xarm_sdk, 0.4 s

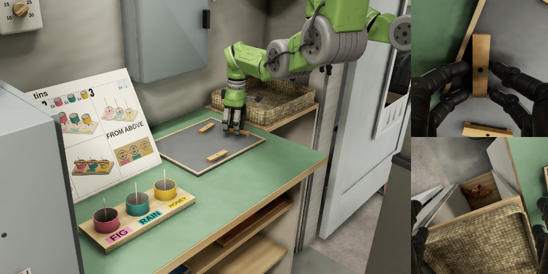R 426 -151 208, 0 0 -100, 20 98 0, 126, tips 18 -74 147, 18 74 147, -18 74 147, -18 -74 147. L 523 78 25, 0 0 -100, -55 84 0, 25, tips 18 20 147, 18 -20 147, -18 -20 146, -18 20 146. Base. Camera -443 909 624, 72 -53 -45, -59 -81 1
right.set_servo_cartesian([426.3, -151.3, 208.4, -179.9, 0.1, 168.6])
right.set_gripper_position(850)
right.move_thumb(18.4, -73.8, 146.7)
right.move_index(18.4, 73.7, 146.7)
right.move_middle(-18.4, 73.7, 146.7)
right.move_ring(-18.4, -73.7, 146.7)
left.set_servo_cartesian([523.4, 78.3, 24.9, -179.9, 0.0, -146.9])
left.set_gripper_position(166)
left.move_thumb(18.3, 20.4, 146.7)
left.move_index(18.4, -20.2, 146.6)
left.move_middle(-18.4, -20.2, 146.3)
left.move_ring(-18.4, 20.4, 146.2)
base.move(0.0, 0.0, 0.0)

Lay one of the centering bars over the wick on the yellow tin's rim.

left.set_servo_cartesian([522.7, 78.3, 23.2, -179.7, 0.0, -146.8])
left.set_gripper_position(126)
left.move_thumb(18.3, 16.5, 146.8)
left.move_index(18.4, -16.4, 146.2)
left.move_middle(-18.4, -17.3, 146.3)
left.move_ring(-18.4, 17.5, 146.2)
